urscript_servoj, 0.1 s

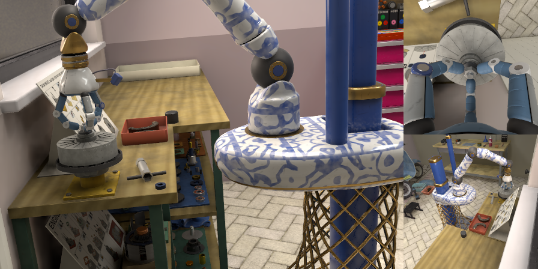R joints -4 29 14 89 -8 63 -35, 542 118 948, 0 -1 -100, 57 82 -1, 26, tips 0 -21 132, 18 10 132, -18 10 132. Torso joints 478. Camera 325 1209 1225, -5 -96 -28, -99 8 -7
servoj([-0.0723, 0.5086, 0.2411, 1.5532, -0.1428, 1.0977, -0.6181])
rq_move(209)
set_thumb([0.000, -0.021, 0.132])
set_index([0.018, 0.010, 0.132])
set_middle([-0.018, 0.010, 0.132])
set_torso([0.478])

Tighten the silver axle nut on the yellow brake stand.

servoj([0.0106, 0.5231, 0.3543, 1.5519, -0.1995, 1.1049, -1.0994])
